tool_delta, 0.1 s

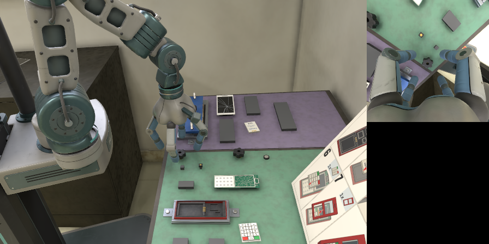R -63 531 688, 0 100 0, -99 0 17, 81, tips 0 -50 158, 51 0 158, 0 51 158, -51 0 157. Base. Camera 579, -5 55 83, 100 9 0

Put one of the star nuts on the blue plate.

R500499509500501499481t500512500i488500500m500488500r512500500 B500500500
